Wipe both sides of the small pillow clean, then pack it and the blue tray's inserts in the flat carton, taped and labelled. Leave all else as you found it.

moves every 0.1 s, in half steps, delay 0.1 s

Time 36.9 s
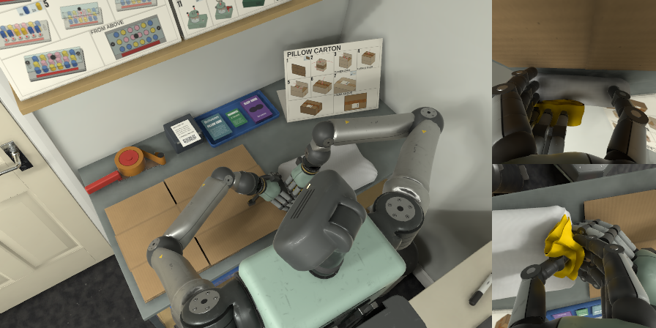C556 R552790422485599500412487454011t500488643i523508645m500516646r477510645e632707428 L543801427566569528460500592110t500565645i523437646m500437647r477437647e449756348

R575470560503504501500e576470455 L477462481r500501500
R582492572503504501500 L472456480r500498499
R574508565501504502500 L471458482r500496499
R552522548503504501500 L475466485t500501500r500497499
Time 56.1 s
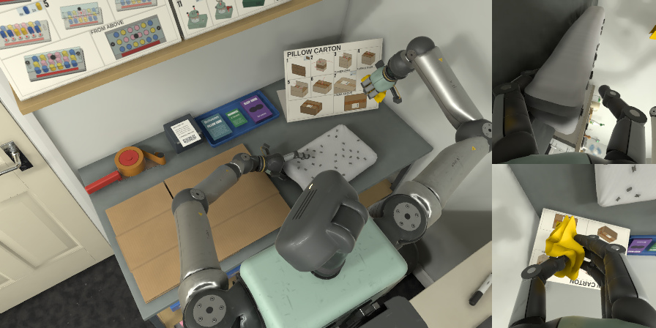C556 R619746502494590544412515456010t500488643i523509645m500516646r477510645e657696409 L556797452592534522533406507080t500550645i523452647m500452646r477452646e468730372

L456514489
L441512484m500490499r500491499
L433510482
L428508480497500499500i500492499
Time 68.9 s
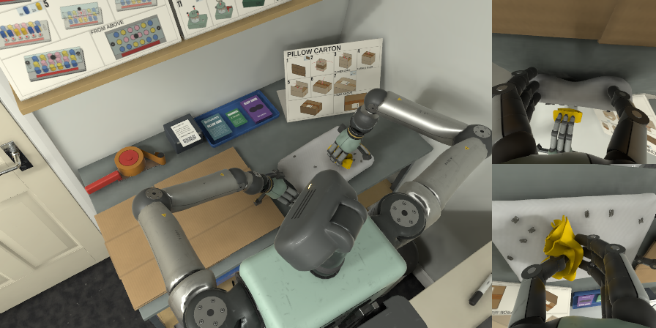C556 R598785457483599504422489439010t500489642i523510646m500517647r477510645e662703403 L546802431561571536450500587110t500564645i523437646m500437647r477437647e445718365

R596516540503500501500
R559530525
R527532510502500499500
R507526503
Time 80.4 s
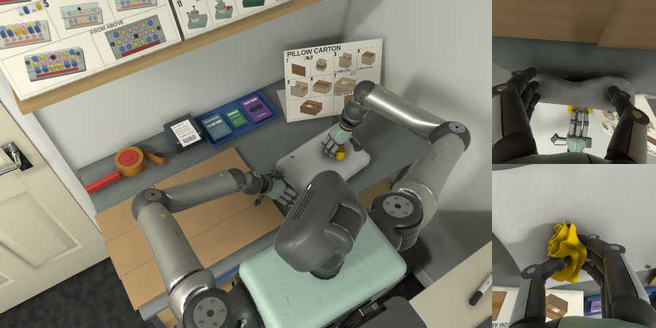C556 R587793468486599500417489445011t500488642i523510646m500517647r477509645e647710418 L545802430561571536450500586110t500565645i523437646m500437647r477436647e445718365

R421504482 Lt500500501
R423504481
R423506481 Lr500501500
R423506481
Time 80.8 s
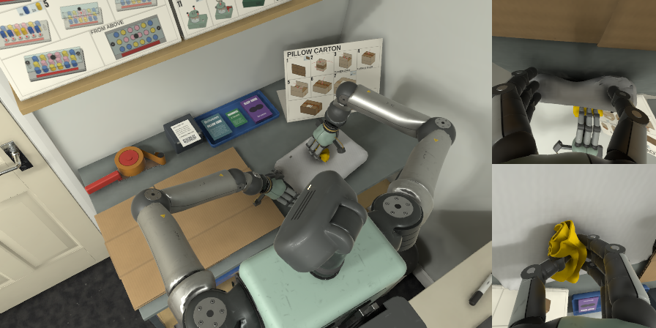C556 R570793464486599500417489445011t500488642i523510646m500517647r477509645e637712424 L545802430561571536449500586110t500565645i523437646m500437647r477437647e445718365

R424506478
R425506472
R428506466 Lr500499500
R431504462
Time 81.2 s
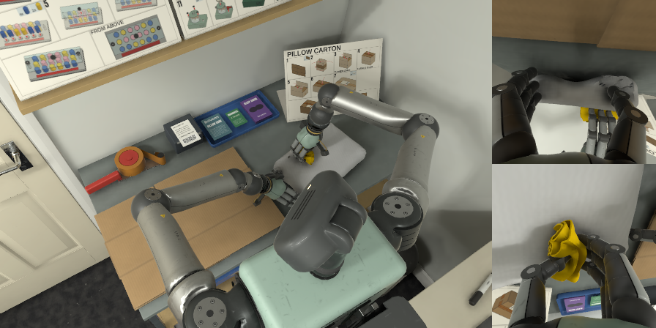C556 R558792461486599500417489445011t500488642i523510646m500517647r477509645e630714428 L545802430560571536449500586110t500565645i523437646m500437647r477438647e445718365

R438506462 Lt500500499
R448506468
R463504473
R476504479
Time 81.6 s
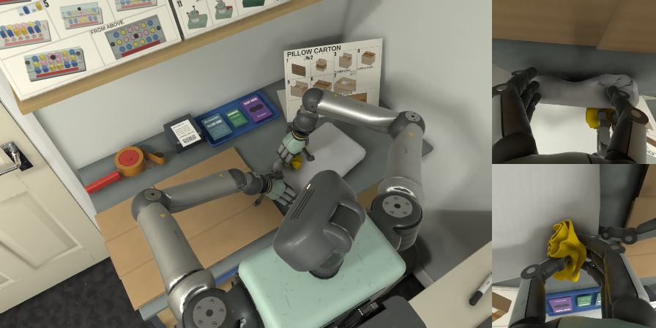C556 R545792455486599500417489445011t500488642i523510646m500517647r477510645e622715431 L545802430560571536449500586110t500564645i523437646m500437647r477437647e445718365

R488504488 Lt500501500
hold
hold
R514478503500498500500e509482499 L499488498t500501500
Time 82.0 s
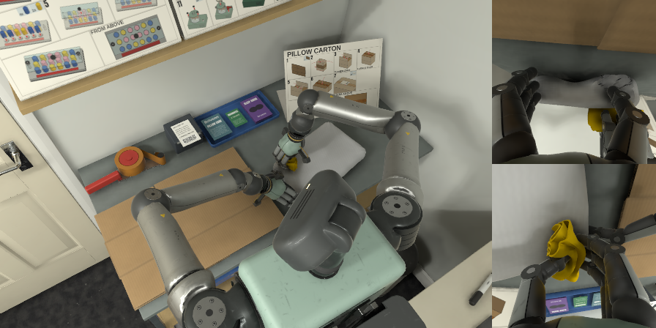C556 R543792454486599500418488445011t500488642i523510646m500517647r477510645e620716432 L545802430561571536449501586110t500564645i523437646m500437647r477437647e445718365

R539456511500496500500e527456495 L493478492
R576460499502488499500e563436481 L483464487t500501500
R605480481503480501500e591440462 L472456480e485488495
R607498473503480501500e589458454 L471456478e465470481
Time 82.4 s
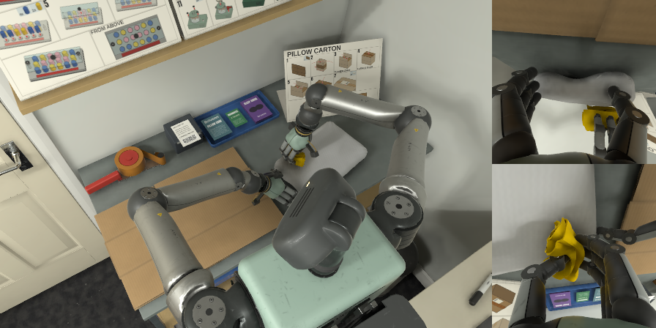C556 R551786455487599500420489441011t500488642i523510646m500517647r477510645e628707430 L543798430561571536449500586110t500565645i523437646m500437647r477437647e442716364

R586512477502482499500e564478459 L474458480
R554532484499488498500e536498478 L477474486t500499500
R520542495e510510497 L485482495
R504536500
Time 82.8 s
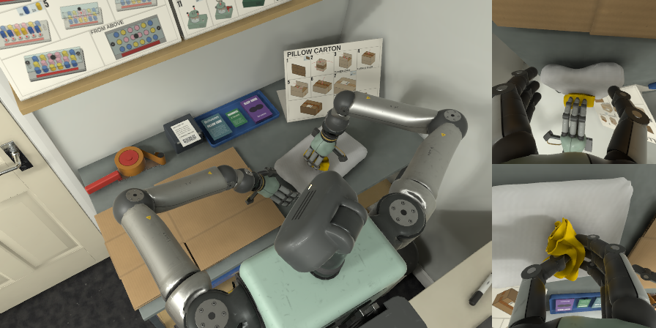C556 R570789451486599499428489431010t500489642i523510646m500517647r477510645e644702421 L538790426561571536450500586111t500565645i523437646m500437647r477437647e436710360

R501524497
hold
R502510496
hold
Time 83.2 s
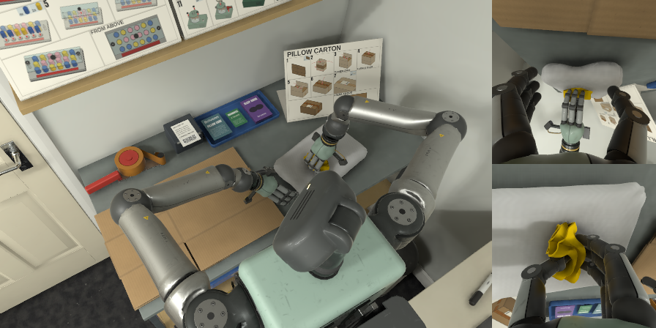C556 R571794451486599499429489431010t500489642i523510646m500517647r477510645e644703421 L537789426561571535450500587110t500564645i523437646m500437647r477437647e435709359

hold
R502508492499498498500 L492496495
R507506484 L485492490
R514506473500498500500 L473486486
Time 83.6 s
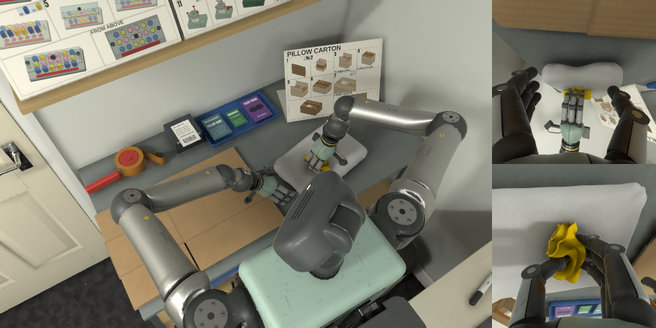C556 R571794450486599499429489430010t500489642i523510646m500517647r477510645e645703420 L536789425561571535450500587110t500564645i523437646m500437647r477437647e434709358

R520506460500496500500 L462480483
R525506452499494498500 L457476479
R527506451499494498500 L453476477
R527506451499496498500 L458480481
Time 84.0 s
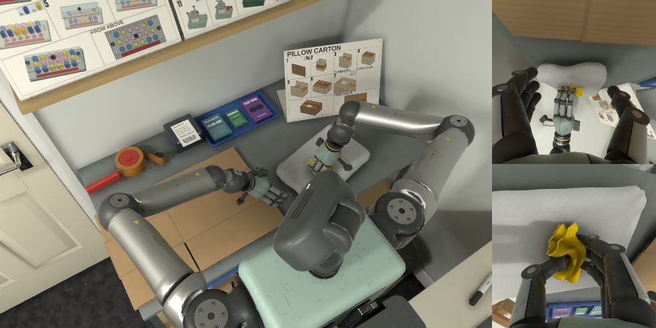C556 R575794444486599499431490428010t500489642i523510646m500517647r477509645e649704417 L529785422561571536450500586110t500564645i523437646m500437647r477437647e429706354

R527506451499496498500 L465484484
R527506451498494497500 L477490488e485488483
R527506451496494498500 L486492492e492490491
R529506450497494499500 Le496496498
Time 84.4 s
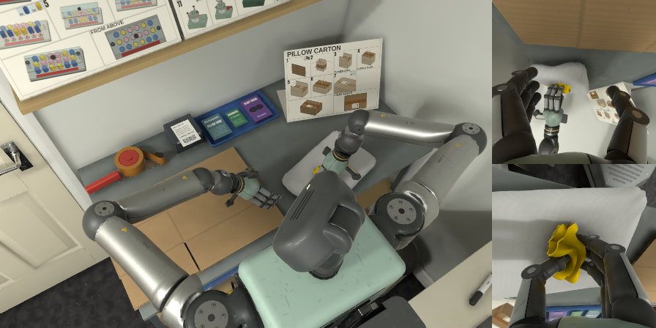C556 R580794435486599499434490426010t500489642i523510646m500517647r477509645e655704411 L522782419561571535450500587110t500564645i523437646m500437647r477437647e423703348

R527506451499494498500
R524506458499496498500
R521506464499496498500
R514506473
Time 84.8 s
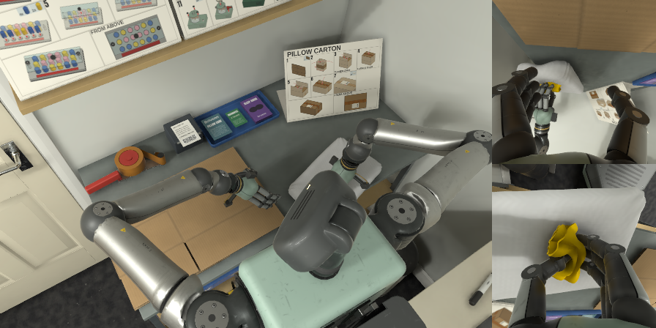C556 R586794426486599499436490423010t500489642i523510646m500517647r477509645e662704403 L521782419561571535450500587110t500564645i523437646m500437647r477437647e423703347

R509504480
hold
hold
hold
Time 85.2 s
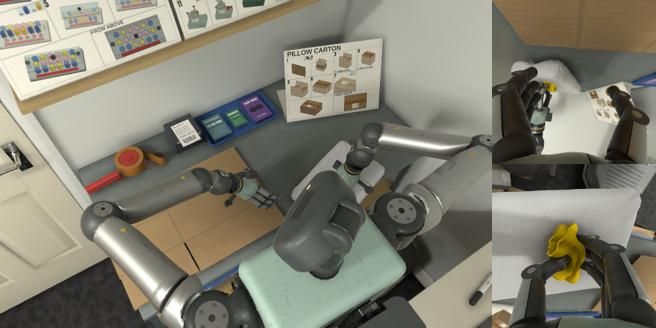C556 R587794423486599499437490423010t500489642i523510646m500517647r477509645e663704402 L521782419561571535450500587110t500564645i523437646m500437647r477437647e423703347

R500492500 L480498491497498495500t500504500i500496500m500496500r500496500
R498476504 L455498480492494486500t500507500i500493500m500493500r500493500
R486454515 L419498467486490476500t500507501i500491500m500493500r500492500
R474438530 L390498456481486467500t500505501m500494500r500494500e441516400
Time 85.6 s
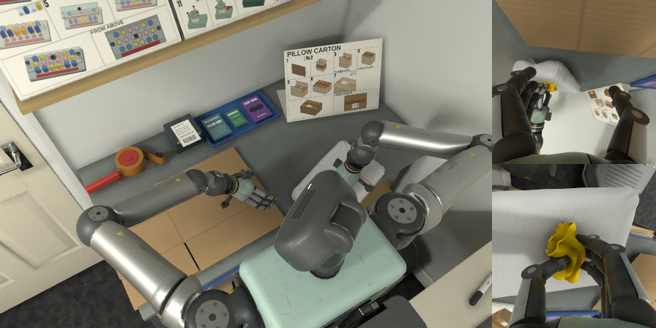C556 R587792423486599498437490423010t500489642i523510646m500517647r477509645e663704402 L517782417564569535448505585117t500567645i523433646m500433647r477433647e419704342

R452432556 L369500448477484462500t500505500
R434440577499502498500 L363500446476484460500
R421462587498508497500e412464583 L366502447475484462500
R413482592498512497500e397444580 L366498447474484460500
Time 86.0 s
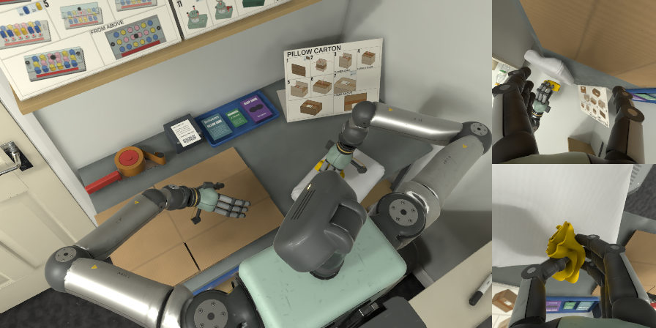C556 R578779435487599498436490423010t500489642i523510646m500517647r477509645e654701412 L491781407576556533444533576126t500574645i523427646m500427647r477427647e407708318

R409500589499518494500e381436573 L370498447476482460500
R406514589500524493500e371452565 L369500445476478460500
R405520587500526493500e362464554 L369500445476472463500
R409524585499524494500e361484544 L369500445474462464500
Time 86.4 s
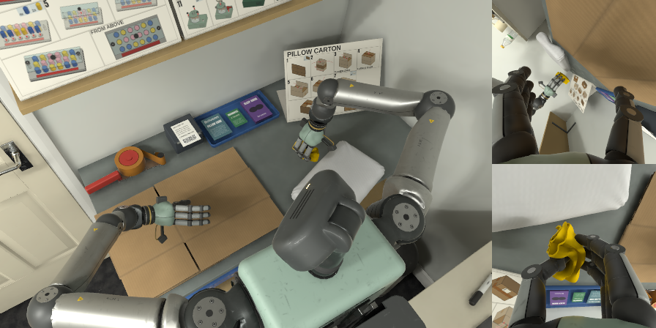C556 R555779458491600497425492435010t500489642i523510646m500517647r477509645e621687431 L458781394586535538449566555126t500575645i523427646m500427647r477427647e404713293

R420528576500522496500e372506532 L371500444473450467500
R436536561500518496500 L373502443473442470500
R456542547501510497500 L373500443473438470500
R472546535502506499500 L375498447473438470500
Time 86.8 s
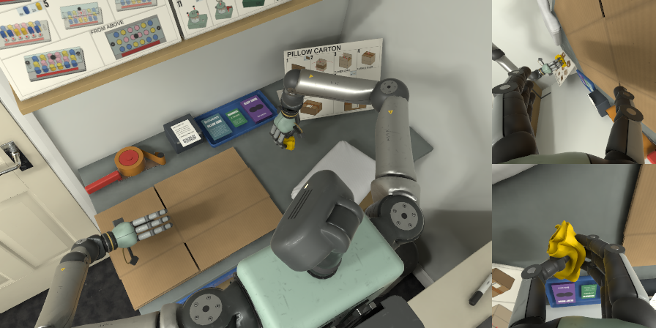C556 R538786474496600496416494447010t500489642i523509646m500517647r477509645e596690436 L428781382573526563453586519126t500575645i523427646m500427647r477427647e407714270

R481552527 L374498449473436470500
R488552523 L376498448473436470500
R491546520501500502500 L391498453475444473500
R493538516 L407498462478452478500
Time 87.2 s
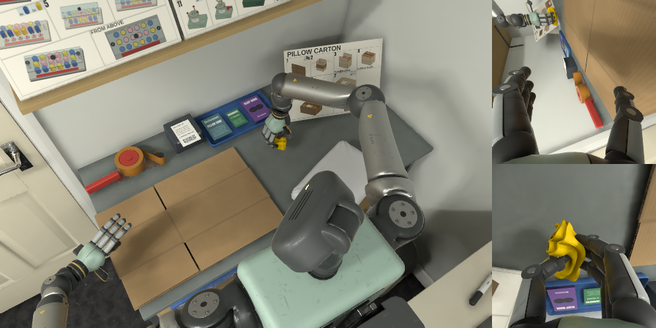C556 R534796480496600497415495448010t500489642i523509646m500517647r477509645e589696437 L403781373547528584471594485126t500575645i523427646m500427647r477427647e410711259

R494526510 L436498475485466483500
R499514505 L462498483492478491500
R501506502 L486498492495490496500
L498498497
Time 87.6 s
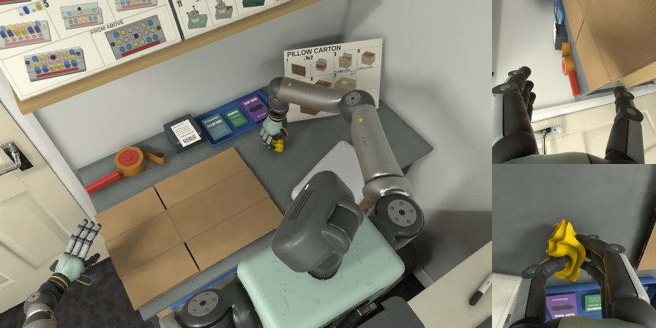C556 R532802483496600497415495448010t500489642i523509646m500517647r477509645e584700437 L387781367528534590489594468126t500575645i523427646m500427647r477427647e412707254

hold
hold
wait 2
L505498501
R504498500 L508496502
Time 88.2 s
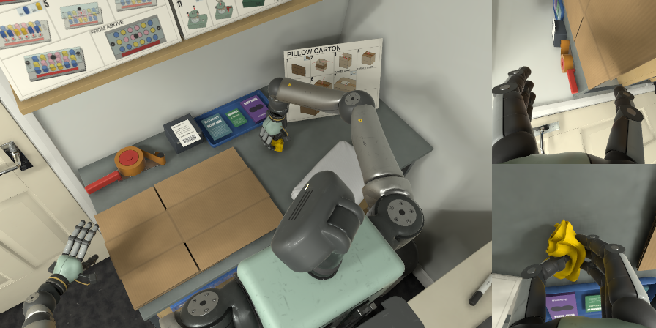C556 R532803483496600497415495448010t500489642i523509646m500517647r477509645e584700437 L386782366527534590491594467126t500575645i523427646m500427647r477427647e412707254

hold
R504498500
L502498499
hold
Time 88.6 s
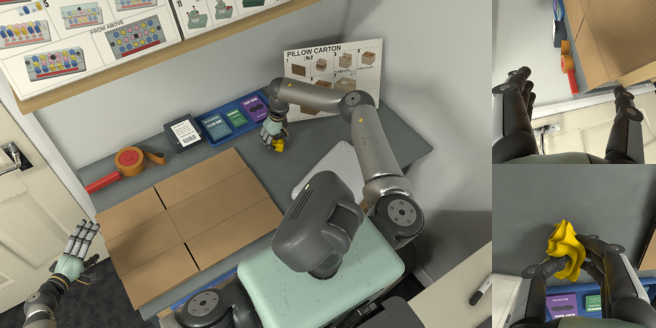C556 R532802483496600497415495448010t500489642i523509646m500517647r477509645e584700437 L387781367527534590490594467126t500575645i523427646m500427647r477427647e412707254

Rt500515493i500493497m500488496r500494497 L503502498
Rt500497500i500510501m500504499r500510501 L506508499
Rt500473503i500524502m500520501r500528502 L512518500
Rt500467503i500531501m500527500r500534501 L518534499
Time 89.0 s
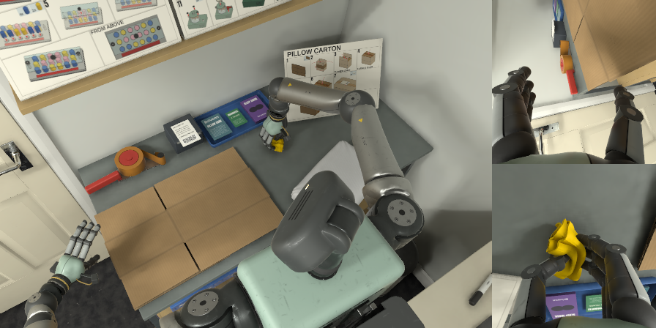C556 R532802483496600497415495448015t500487643i523514646m500519647r477515646e584700437 L387783367527534590490594467126t500575645i523427646m500427647r477427647e412707254

Rt500461501i500527500m500525500r500529500 L522538501501500502500
Rt500477500i500521499m500517499r500518499 L524530505
Rt500488499i500512499r500508499 L527520510
L529508513
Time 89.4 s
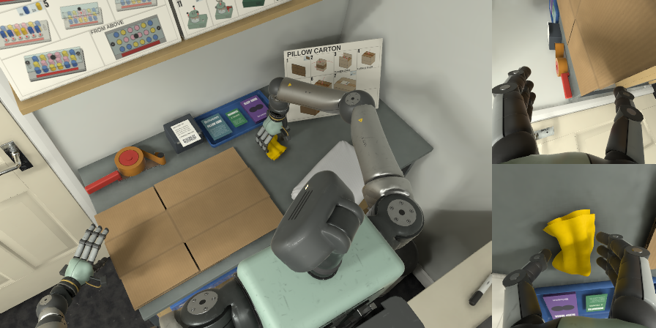C556 R532802483496600497415495448076t500452645i523544647m500546647r477546647e584700437 L392791367527534590490594467126t500575645i523427646m500427647r477427647e411710257

Rt500499500i500502500m500501500 L527500514
L529496513
L529498513t500499500
L527498514
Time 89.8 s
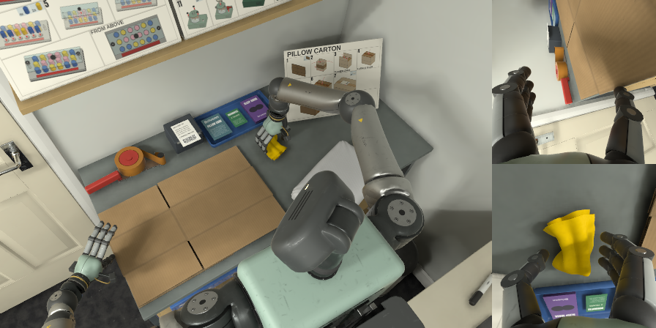C556 R532802483496600497415495448080t500450645i523548647m500548647r477548646e584700437 L397791371527534590490594467126t500576645i523427646m500427647r477427647e411711257

L531498517
L536500518t500496502
L538502517t500494503
L537502515t500491504
